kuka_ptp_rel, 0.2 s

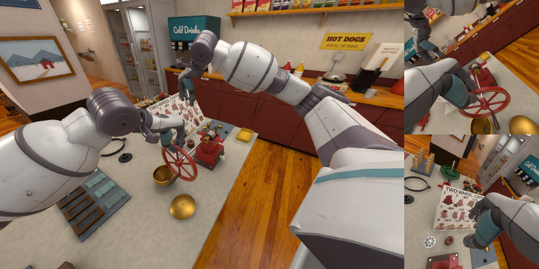R joints 100 70 -55 110 65 -85 45, 721 -424 334, 0 0 -100, 98 -18 0, 56, tips 21 20 153, 34 96 155, 9 96 154. L joints 96 17 -66 117 64 -72 20, 543 -235 262, 5 -14 -99, -29 94 -15, 6, tips 21 -41 153, 32 -67 154, 9 -68 154. Torso joints 452. Base. Head -41 37. Camera 196 -57 602, 60 -52 -61, -66 -75 0

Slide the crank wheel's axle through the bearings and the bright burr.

R: GRIP(55.6)
L: PTP_REL {A1 -0.03, A2 -0.20, A3 -0.09, A4 0.23, A5 -0.26, A6 -0.14, A7 0.40}
L: GRIP(0.0)
